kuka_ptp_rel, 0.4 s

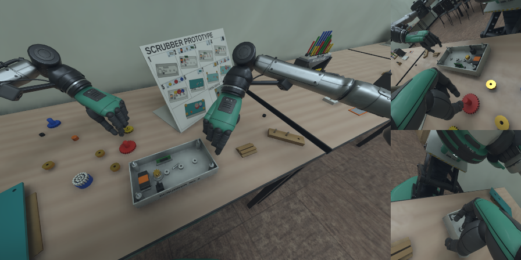R joints 109 35 -85 89 129 -98 -93, 472 -75 74, -6 4 -100, -88 47 7, 25, tips 15 19 125, 15 74 125, 6 43 74, -9 40 66, -21 40 59. L joints 101 63 -76 89 128 -90 -76, 519 241 74, -8 -7 -99, 26 96 -9, 1, tips 15 -35 124, 16 -59 125, 6 -43 74, -10 -40 66, -21 -39 59. Torso joints 91. Base. Head 0 26. Camera 245 0 370, 69 0 -72, 0 -100 0

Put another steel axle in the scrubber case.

R: PTP_REL {A1 -0.63, A2 14.28, A3 0.74, A4 -2.96, A5 -0.48, A6 0.45, A7 0.34}
R: GRIP(23.9)
L: PTP_REL {A1 -0.14, A2 -0.10, A3 -0.09, A4 -0.20, A5 -0.03, A6 0.04, A7 -0.16}
L: GRIP(1.3)
